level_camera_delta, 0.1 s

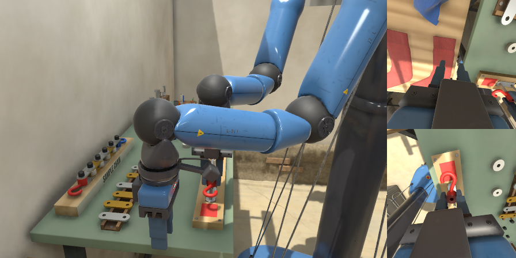R 47 372 617, 0 100 0, -99 0 13, 24. L -56 376 423, 0 100 0, 15 0 99, 32. Base. Camera 452, 0 36 93, 100 -1 0

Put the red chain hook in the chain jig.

R500503499500500500476 L500500500 B500500500
